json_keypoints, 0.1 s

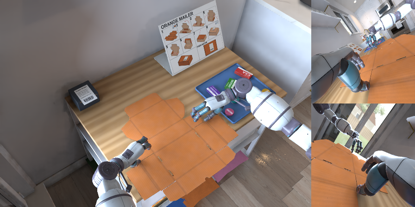R 772 -190 839, 17 46 -87, 26 83 49, 55, tips 22 20 153, 30 95 155, 6 95 154. L 784 163 839, 17 -46 -87, -27 83 -49, 56, tips 22 -20 153, 30 -96 155, 6 -96 154. Base. Camera 275 486 1996, 48 -37 -79, -60 -80 1
{"right": {"points": [751.6, -245.6, 943.5, 762.3, -221.0, 820.7, 781.9, -158.7, 857.9], "thumb": [21.7, 19.9, 153.3], "index": [29.6, 95.3, 154.8], "middle": [6.0, 95.5, 154.5]}, "left": {"points": [763.6, 218.6, 943.7, 774.2, 194.4, 820.7, 794.3, 131.8, 857.9], "thumb": [22.3, -19.9, 153.3], "index": [29.6, -95.8, 154.6], "middle": [6.0, -96.0, 154.3]}, "base": [0.0, 0.0, 0.000]}

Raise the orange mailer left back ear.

{"right": {"points": [745.9, -246.5, 941.3, 753.9, -223.7, 816.8, 773.2, -155.2, 857.7], "thumb": [22.5, 13.4, 153.9], "index": [29.6, 95.5, 154.8], "middle": [6.0, 95.7, 154.5]}, "left": {"points": [759.2, 219.8, 940.8, 765.9, 197.6, 816.0, 783.8, 128.0, 856.7], "thumb": [23.5, -13.5, 153.8], "index": [29.6, -95.2, 154.7], "middle": [6.0, -95.5, 154.4]}, "base": [0.0, 0.2, 0.000]}
